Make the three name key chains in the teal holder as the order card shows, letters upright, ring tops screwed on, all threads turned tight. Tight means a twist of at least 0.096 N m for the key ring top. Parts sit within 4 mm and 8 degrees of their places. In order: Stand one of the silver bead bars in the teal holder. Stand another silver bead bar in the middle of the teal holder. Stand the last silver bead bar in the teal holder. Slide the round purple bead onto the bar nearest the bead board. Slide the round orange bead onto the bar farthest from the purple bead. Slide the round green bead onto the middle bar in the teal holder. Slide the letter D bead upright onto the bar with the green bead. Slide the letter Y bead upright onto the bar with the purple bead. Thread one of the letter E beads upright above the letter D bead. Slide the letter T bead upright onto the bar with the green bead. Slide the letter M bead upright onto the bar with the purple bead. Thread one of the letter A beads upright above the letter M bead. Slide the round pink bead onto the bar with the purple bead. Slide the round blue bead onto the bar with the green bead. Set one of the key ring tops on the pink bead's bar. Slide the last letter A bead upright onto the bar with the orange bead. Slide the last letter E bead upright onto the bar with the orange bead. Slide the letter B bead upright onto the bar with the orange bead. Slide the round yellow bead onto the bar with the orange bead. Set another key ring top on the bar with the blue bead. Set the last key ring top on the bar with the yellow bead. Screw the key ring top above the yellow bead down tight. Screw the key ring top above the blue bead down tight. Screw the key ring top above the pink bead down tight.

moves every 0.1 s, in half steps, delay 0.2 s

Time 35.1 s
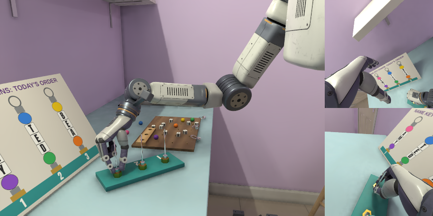C515 R467582403517594470413499450002t516534625i516559626m507544566r490542559l478541554e556544456 L445469412500600500598500479096t515512623i521394624m504394625r487393622l472396602e485452331

Rt500494500i499507500r500500503l500500503
Ri499503500r500500503
R499498503t500498500i500502500m499500502
R496490518500498500500r500500502l500500502
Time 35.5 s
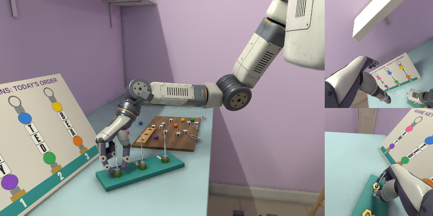C515 R467582403517594470413499450014t515527624i515567625m507544567r490542561l478541555e556544456 L445469412500600500598500479096t515512623i521394624m504394625r487393622l472396602e485452331

R493482539500492500500m500500502
R500480566500484500500m500500502r500500502
R512484585500480500500m500500502r500499501l501499501
R521486594500478500500m500500502r500499501
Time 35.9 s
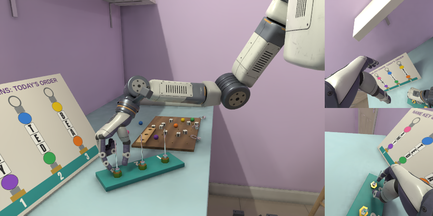C515 R466580407517594471415499448016t515525624i516569625m506544569r490542563l478541558e555543459 L445469412500600500598500479096t515512623i521394624m504394625r487393622l472396602e485452331

R527490597500476500500m500500502r500499501
R531492597500476500500m500500502l500499501
R532494595499478498500m500500502r500499501
R533496592499480498500m500500502
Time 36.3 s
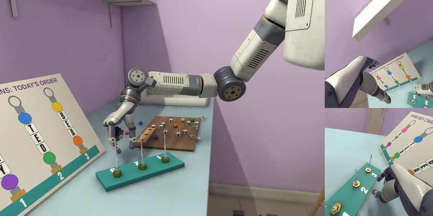C515 R471577426521594474424499435016t515525624i516569626m506544572r490541565l478540559e557539470 L445469412500600500598500479096t515512623i521394624m504394625r487393622l472396602e485452331

R534500594500480500500l501500500
R537502595502478499500
R538504593501478497500
R538508586499478498500
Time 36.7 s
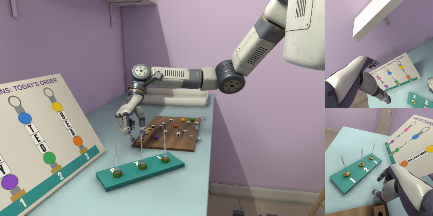C515 R477577444525594477434499425016t515525624i516569626m506543574r490540566l478539560e560534480 L445469412500600500598500479096t515512623i521394624m504394625r487393622l472396602e485452331

R537512578500478500500
R529516556500480500500
R520518533502486499500
R512514515
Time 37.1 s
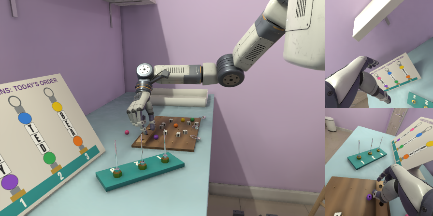C515 R486578466529594482449499414016t515525624i516569626m506543574r490540566l479539559e562530487 L445469412500600500598500479096t515512623i521394624m504394625r487393622l472396602e485452331

hold
hold
hold
hold
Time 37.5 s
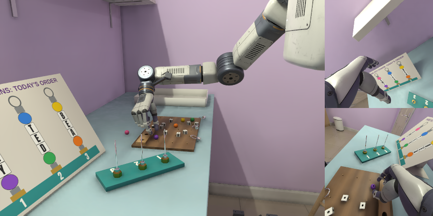C515 R489581470530594485454500411016t515525624i516569626m506543574r490540566l479539559e562529488 L445469412500600500598500479096t515512623i521394624m504394625r487393622l472396602e485452331

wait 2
R505512496499498498500
R509524495
R509526495
R507520495t500504500i500495500
R504514499
